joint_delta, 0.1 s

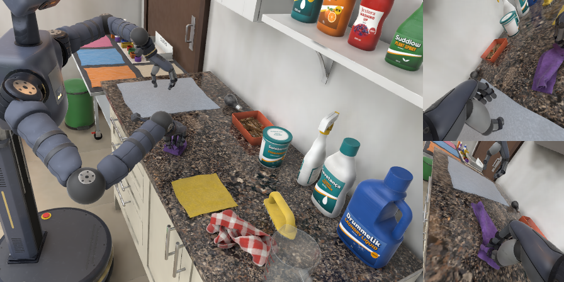R joints 61 48 -63 108 83 -54 -13, 516 -87 756, 7 16 -98, 41 90 17, 0, tips 14 37 125, 22 51 126, 6 51 126, -13 48 122, -28 49 110. L joints 93 64 -82 127 67 -76 56, 489 215 847, 0 0 -100, -99 16 0, 45, tips 15 -17 124, 21 -76 125, 4 -77 125, -13 -77 122, -28 -78 109. Torso joints 674. Base. Camera 434 -1147 1509, 18 81 -56, 98 -13 12

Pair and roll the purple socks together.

R506504504504507493502500t505537481i497478489m499489494r500500500l500501500 L500500500500500500500499t500500500i500499500m500500500r500500500l500501500 B500500500
